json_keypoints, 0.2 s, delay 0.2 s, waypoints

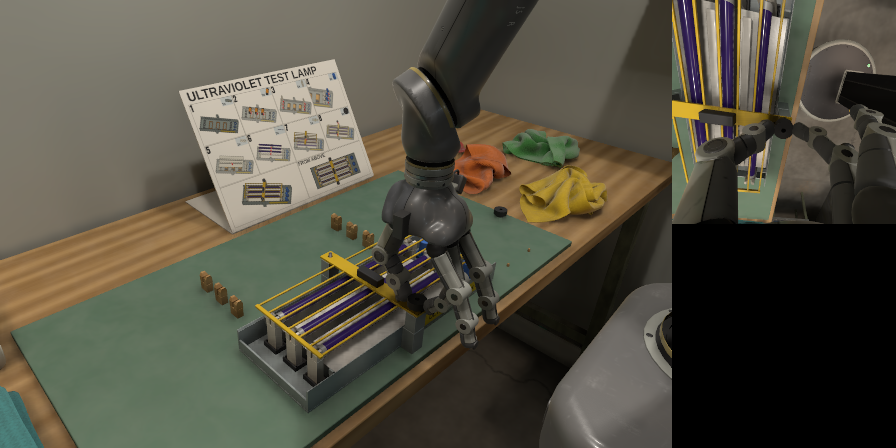R 402 -13 111, -3 0 -100, -100 -7 3, 22, tips 0 -24 176, 30 95 176, 0 21 177, -30 95 176. Base. Camera 81 494 565, 60 -63 -50, -72 -69 1
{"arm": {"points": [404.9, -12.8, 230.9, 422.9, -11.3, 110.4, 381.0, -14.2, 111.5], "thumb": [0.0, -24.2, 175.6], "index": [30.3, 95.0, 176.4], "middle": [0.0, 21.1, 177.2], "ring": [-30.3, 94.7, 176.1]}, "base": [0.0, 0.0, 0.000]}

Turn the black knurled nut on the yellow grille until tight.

{"arm": {"points": [404.9, -12.9, 232.8, 424.1, -18.5, 112.2, 379.3, -4.5, 113.6], "thumb": [0.0, -27.7, 175.8], "index": [30.3, 95.8, 175.9], "middle": [0.0, 24.1, 177.7], "ring": [-30.3, 94.5, 176.2]}}
